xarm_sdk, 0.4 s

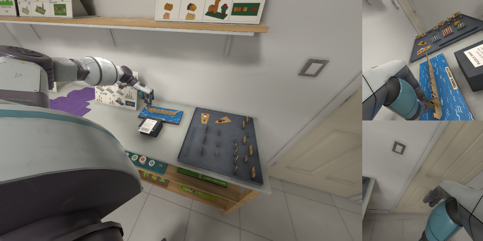R 648 -246 496, 0 0 -100, 100 0 0, 119, tips 21 -14 152, 30 130 154, 6 130 155. L 509 785 93, 5 -6 -100, -72 69 -8, 0, tips 21 -46 153, 25 -65 155, 8 -55 81. Base. Head 48 44. Camera 175 61 639, 49 53 -69, 74 -68 0
right.set_servo_cartesian([648.2, -246.0, 496.2, 180.0, -0.1, 90.1])
right.set_gripper_position(850)
right.move_thumb(21.3, -13.6, 151.9)
right.move_index(30.0, 129.6, 153.6)
right.move_middle(5.7, 130.3, 154.5)
left.set_servo_cartesian([509.0, 784.9, 92.7, -175.6, -0.3, -133.5])
left.set_gripper_position(0)
left.move_thumb(21.2, -46.4, 153.2)
left.move_index(25.0, -64.8, 155.1)
left.move_middle(8.4, -55.0, 80.6)
base.move(0.0, 0.0, 0.0)
head.move(47.5, 44.0)

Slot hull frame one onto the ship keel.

right.set_servo_cartesian([648.1, -246.2, 496.2, 180.0, -0.1, 90.1])
left.set_servo_cartesian([508.6, 784.7, 78.8, -175.6, -0.2, -133.5])
left.move_thumb(22.2, -53.2, 151.4)
left.move_index(25.8, -58.0, 153.5)
left.move_middle(8.4, -55.0, 80.5)
base.move(0.0, -0.2, 0.0)
